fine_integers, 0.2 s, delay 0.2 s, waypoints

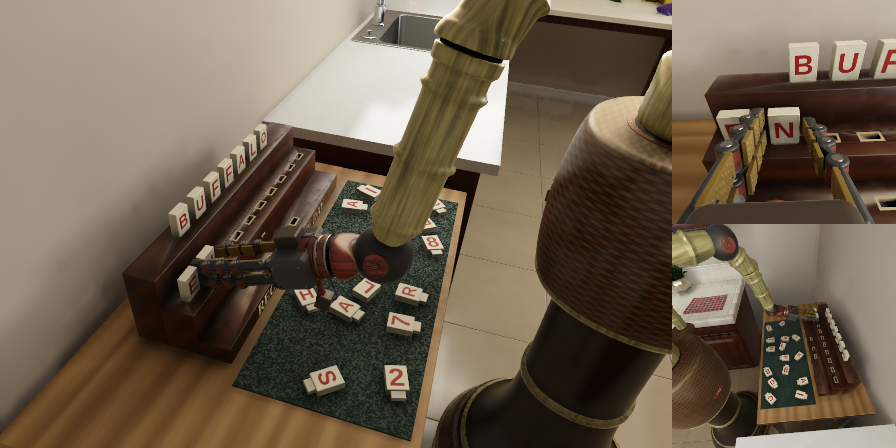R 557 582 116, 89 30 -34, 32 -95 0, 42. Camera 76 970 645, 45 -67 -60, -81 -59 5
55718,58191,11589,-23952,-3970,-16818,4200

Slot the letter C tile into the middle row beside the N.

54194,57651,12346,-23933,-3979,-16813,4182
